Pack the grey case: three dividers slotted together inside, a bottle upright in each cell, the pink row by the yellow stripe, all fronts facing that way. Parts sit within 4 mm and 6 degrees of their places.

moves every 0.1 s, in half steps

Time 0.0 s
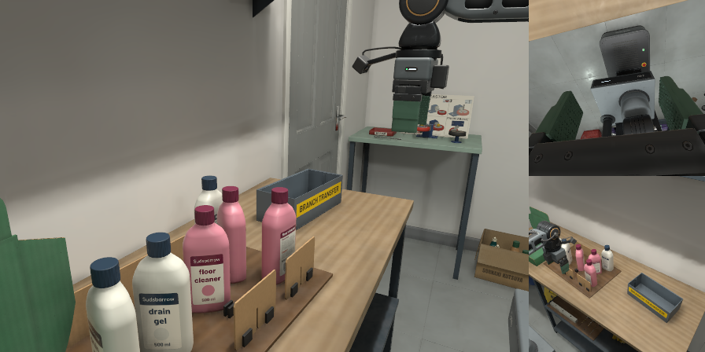C516 R561524419501600500551500586094e637484382

hold
R500494500
R500482500e500482500
R500468500e500464500
R500454500e500456500
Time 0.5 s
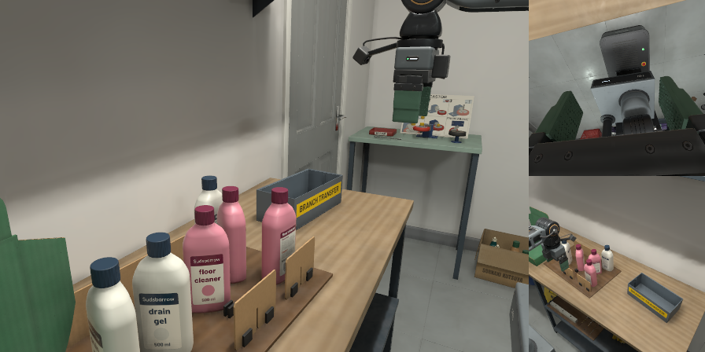C516 R561520419501600500551500586094e637480382

R500448500e498458501
R500450500e498458501
R500456500e500458500
R500460500e500458500
R500460500e500458500
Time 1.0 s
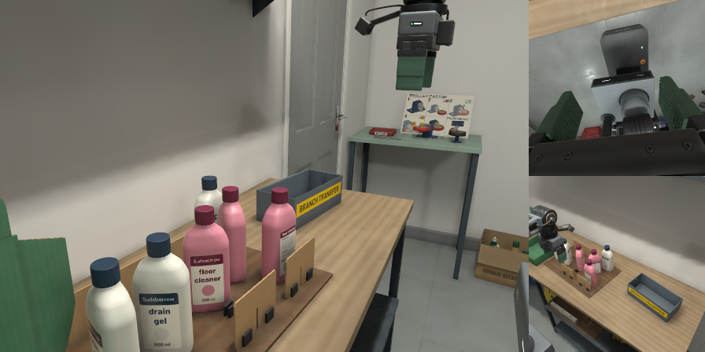C516 R561506419501600500551500586094e637469382

R500460500e500458500
R500470500e502458499
R500484500e502472499
hold
hold
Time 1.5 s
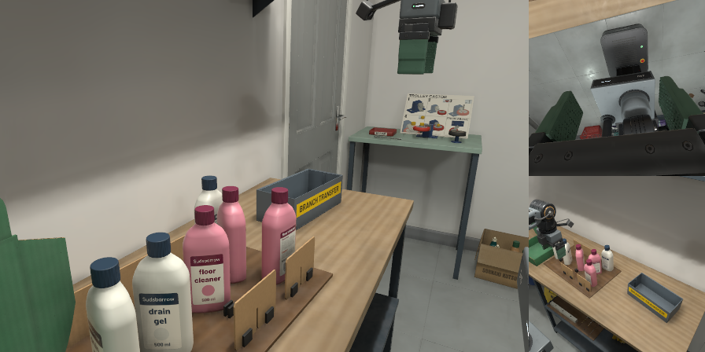C516 R561501419501600500551500586094e637461382

hold
hold
hold
B506500501
B519500502
B534500504
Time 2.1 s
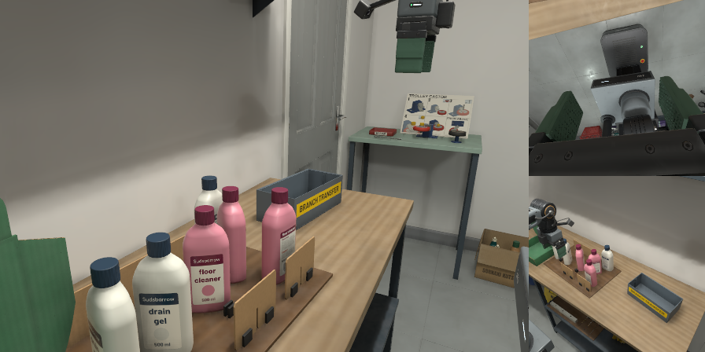C516 R559501420500600500551500586094e634461384

B546500505
B555500506
B558500507
B557500507
B551500507
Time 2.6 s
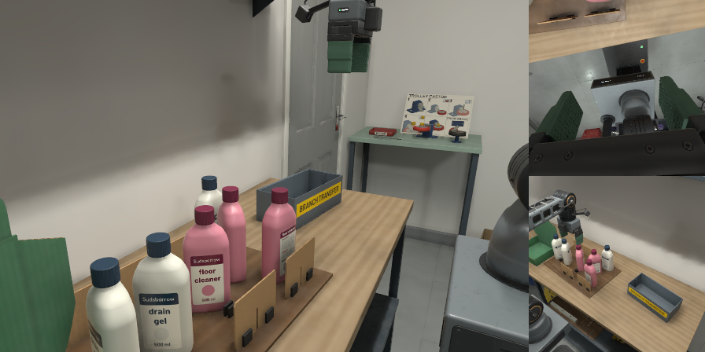C516 R533501433501600500549500587094e610461397

B541500505
B528500503
hold
hold
hold
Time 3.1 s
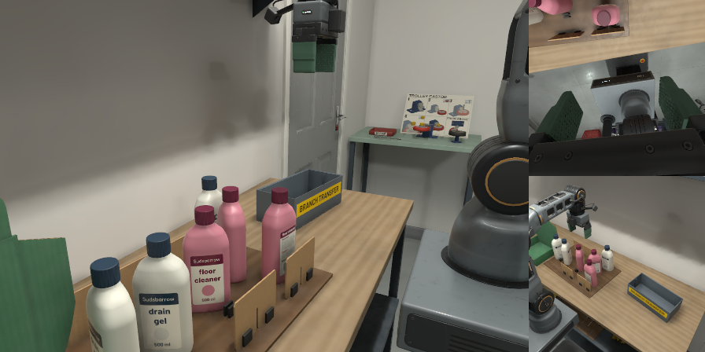C516 R522501437501600500548500588094e599461403

hold
hold
hold
hold
hold
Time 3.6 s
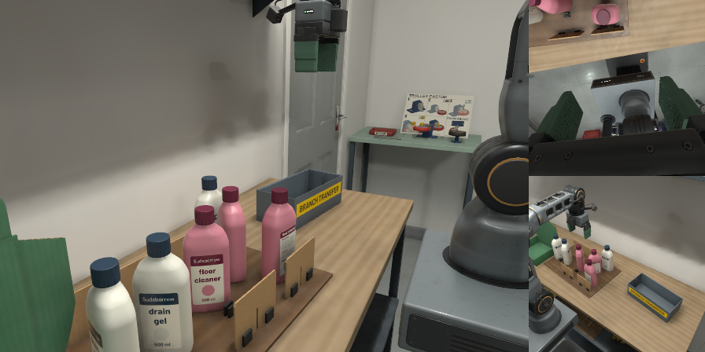C516 R522501438501600500548500588094e599461403

R486510498499508498460
R470522497498518497460
R446540495496528495460
R427554492495540494500
R413562490492548493460
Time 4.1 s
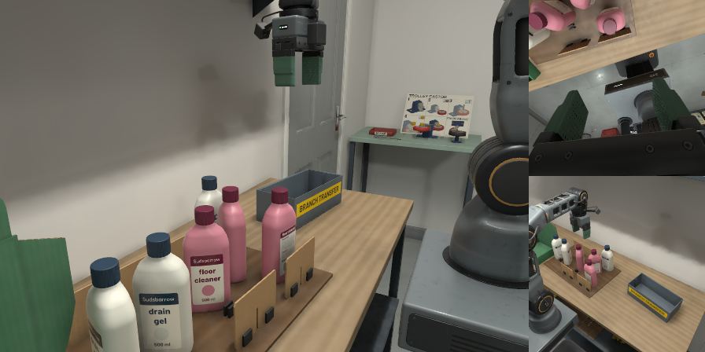C516 R512509436504600497565499576075e589461407

R405568488491552494460
R402572488491554494464
R402572488489554495500
R402572485488554497500
R402574485489554498500
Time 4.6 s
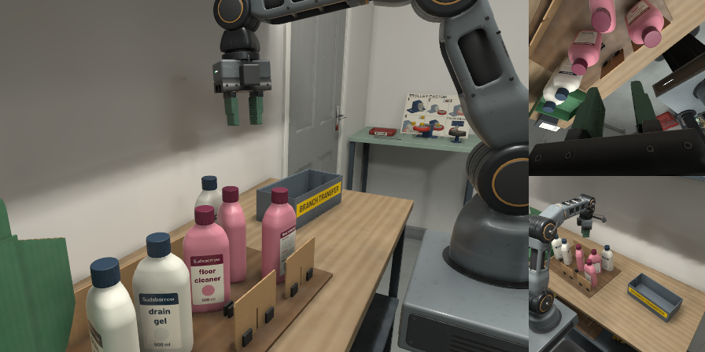C516 R486527433506599486593500536030e564470414

R403578482489554498500
R406578480490552500500
R409580475488550501500
R411582474490550503500
R413584472490550503500
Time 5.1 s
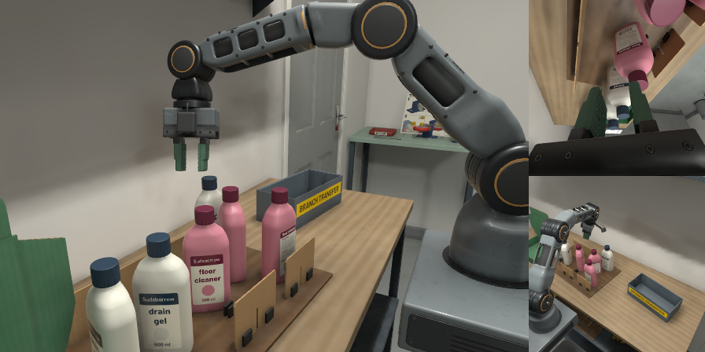C516 R462549427498597475599499489030e544485418

R413582472491548504500
R415584473491546504500
R421588474492544506500
R437586479492534506500
R456578488496524505500
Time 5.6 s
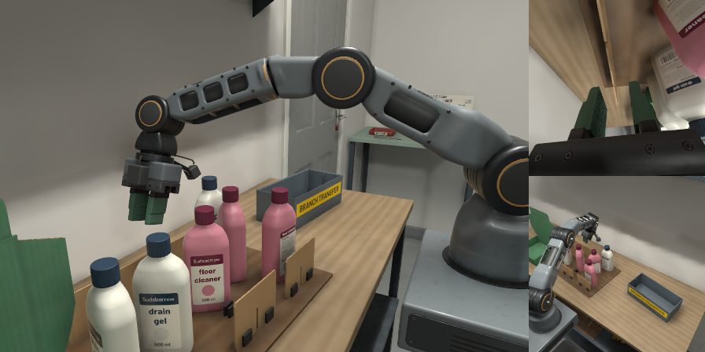C516 R442570420486595471589499454030e530504418

R474562495498514504500
R488544497500506503500
R497522500
hold
hold
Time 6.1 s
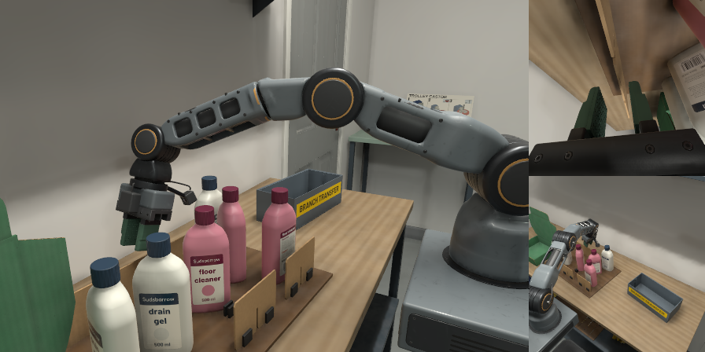C516 R438582418482594471584500446030e527510418

hold
hold
R502514499
R503528498
R504540495500502500500
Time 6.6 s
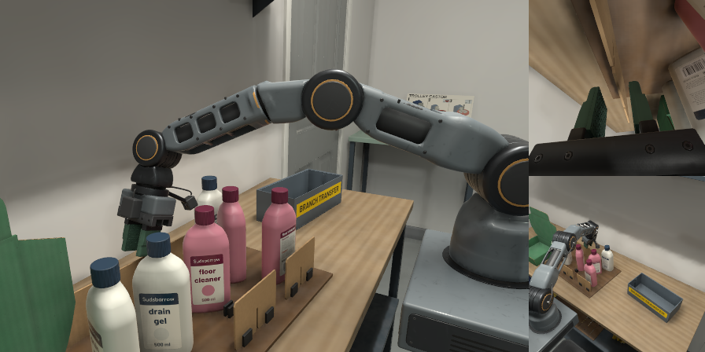C516 R438585418482594472584500446030e526511418

R502542496500502500470
R502540499
R498532501
R501518502
hold
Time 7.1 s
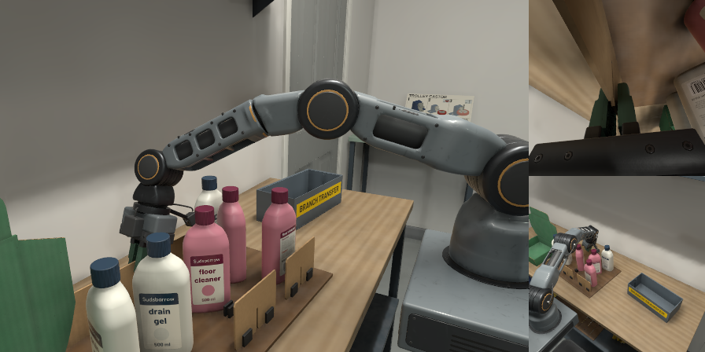C516 R438594418482594472584500446003e525515418

R500500500
hold
R500500500
hold
R500496500
R500480500
R500456500
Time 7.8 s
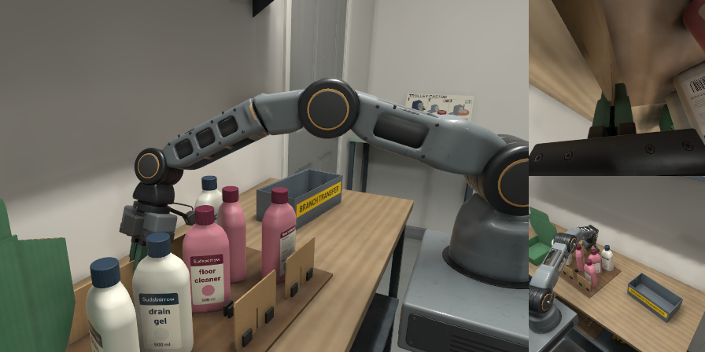C516 R438592418481594472584500446002e525514418

R500424500
R501400502
R501384502
R503380500
R505378504500496500500
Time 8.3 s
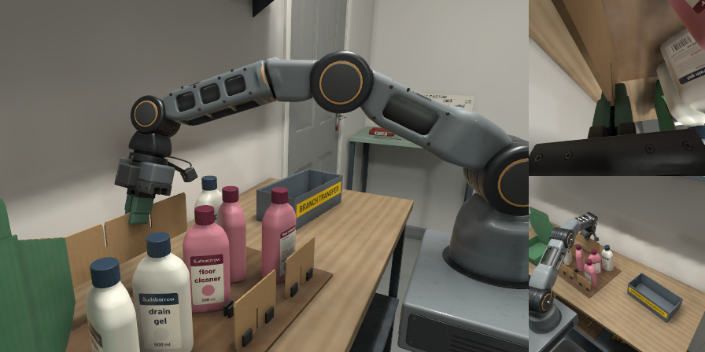C516 R438566418481594472584501445002e530503417

R510382510499490498500
R525392531499478498500
R542410551500464500500
R559436573500448500500
R570464588500436500500
